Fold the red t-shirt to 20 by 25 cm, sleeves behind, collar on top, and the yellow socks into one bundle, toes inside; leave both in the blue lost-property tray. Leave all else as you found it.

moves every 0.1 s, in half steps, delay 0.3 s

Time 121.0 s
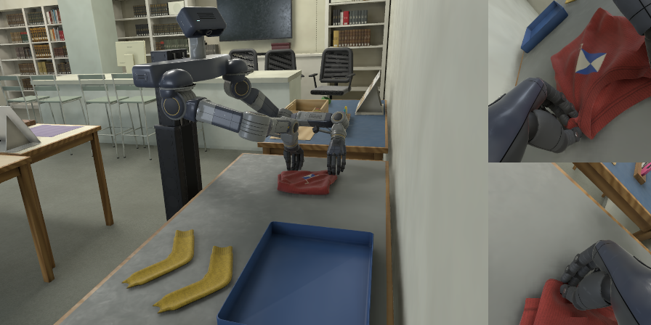C518 R539642648496599487532514594000t515541624i521557625m504554625r487553622l472555609e501570562 L583641636495599485531516594009t515467625i521443626m504444626r487447622l472444609e538600715

R498504498i500494500m500495500 Lt500494499i500508498m500507499
Ri500494499 Lt501485495i499510497m501504498
Rt501512497i500494498m500498499 Lt503472489i498516494m501507496
Rt503525491i499488495m500495497 Lt505460481i497521490m501510494
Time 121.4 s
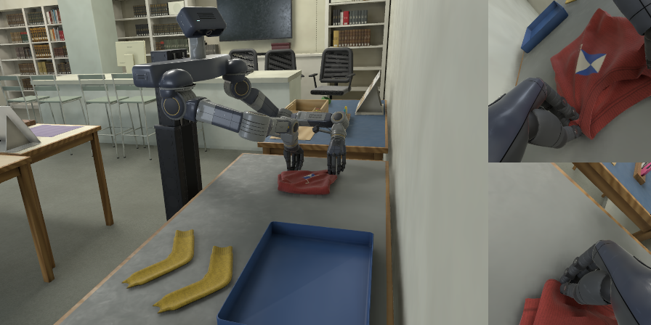C518 R539642648496599487532514594000t514543625i521553626m504550626r487548622l472549609e501570562 L583641636495599485531516594002t515465626i522447626m504449626r487453622l472450609e538600715

Rt505536483i498482492m501492495
Rt505538481i498481491m501491495
Lt505462481
Rt506533482 Li498523489
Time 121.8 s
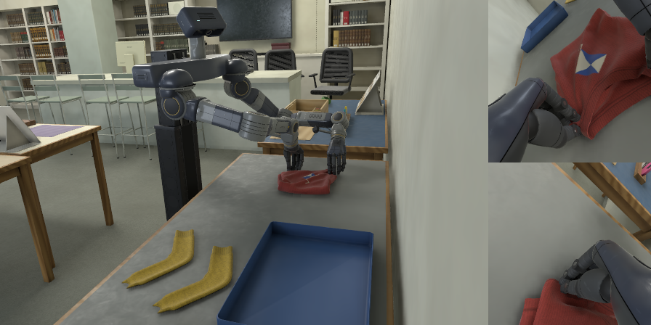C518 R539642648496599487532514594000t514545625i521551626m504548625r487547622l472549609e501570562 L583641636495599485531516594000t515464625i522449626m502450626r487453622l472451609e538600715

Lm503511494
hold
hold
L498502498
hold
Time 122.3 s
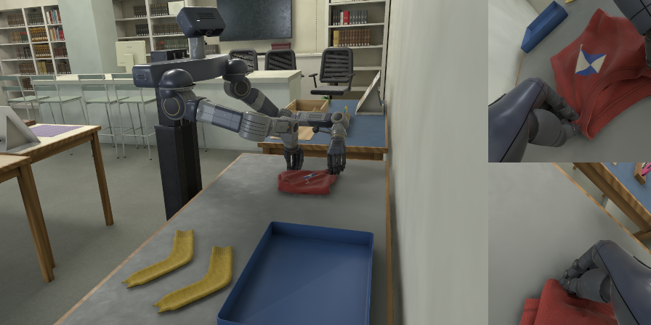C518 R539642648496599487531514594000t513549624i521552626m503548625r487547622l472549609e501570562 L583641636495599485531516594000t514462625i521448626m501450626r487453622l472451609e538600715

L498502498
hold
L498502498
hold
L498504498
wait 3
R498498498t506528485i498483492m502493495r500501500l499501500 L498498498
R497494496502500500500t504507496i500497497m501504499r499511501l496510501 L497494496
R497486496t502481501i500513500m501519500r499520501l499523501 L497488495
R496478499504500497500t502473502i499519500m501521501r500521500l501524500 L495482495
R494472499504500497500t501470503i499519500m500521502r501513499 L495476495
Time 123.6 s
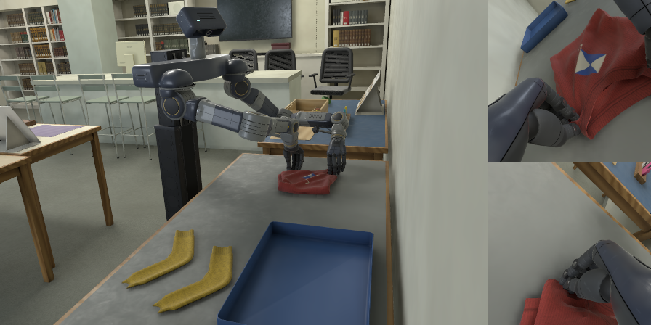C518 R539642648495599487531514594000t513551623i523551626m503548625r487548622l472550609e501570562 L583641636495599485531516594000t514462625i521448626m502450626r487453622l472451609e538600715

R494472499504500499500t500481501i499513500m501512500r501509499l502508499 L495474495
R494472499504500499500r501506500 L494474493
R493472497504500499500 L494476493
R493474497504500499500e495486487 L497478495
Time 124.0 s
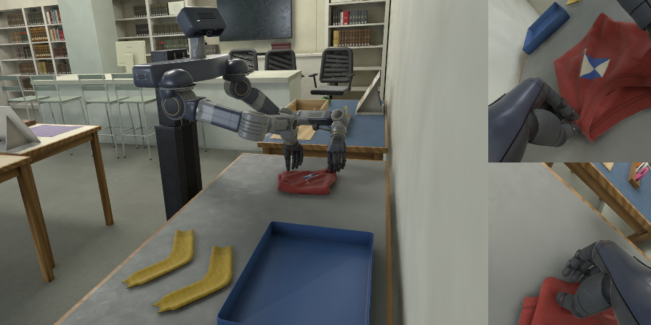C518 R539637648497599489532511594030t515525625i522570625m503571626r487569622l472574610e501569560 L582637635495599485531516594000t514461625i521448626m502451626r487453622l472451609e538600715

R494476499504500499500r500501500 L497480495
R496482499 L497484496
R496488499502500498500 L498488498
hold
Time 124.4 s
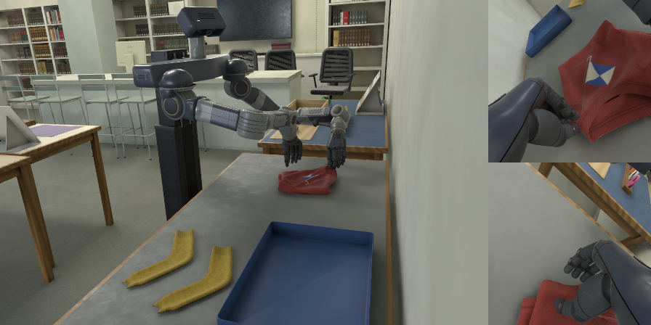C518 R538631648497600492532508594040t515520625i521574626m504574625r488574622l472576609e500567558 L582632633495599485531516594000t514461625i521448626m502451626r487453622l472451609e540598715

R498498500 L496496499
hold
hold
hold
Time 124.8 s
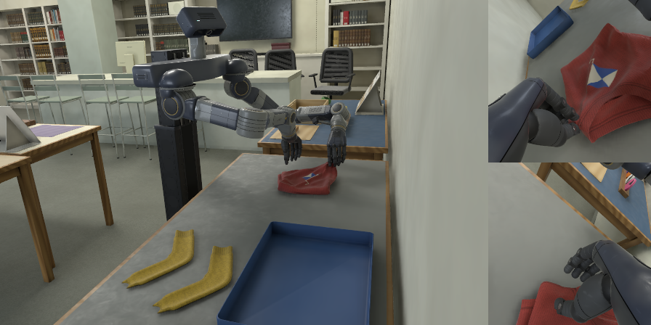C518 R538629648498600493532507595040t515520625i521574626m504574625r488575622l472576609e499565557 L582631633495599485531516594000t514461625i521448626m502451626r487453622l472451609e540597715

R492496493500504500500 L497496496
R487492488502510500500 L494490491502500500500
R480486484502516500500 L493484485
R475482479502522498500 L490480482504500497500
R470480474502526498500 L490476480
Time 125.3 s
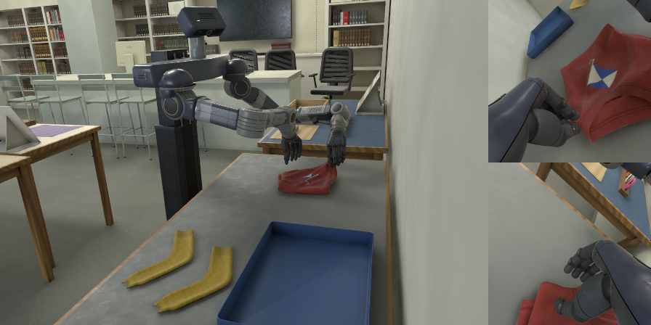C518 R537629647498600493533507594040t515520625i521574626m504574625r488575622l472576609e499565556 L582630633495599485531516594000t514461625i521448626m502451626r487453622l472451609e540597715

R467478470502530498500e474476463 L489472476504500499500e518480490
R467478468504532497500e472476465 L490470473504500499500e520476490
R468478466504532499500 L490472473504500499500
R468480466502530500500 L489472476504500499500
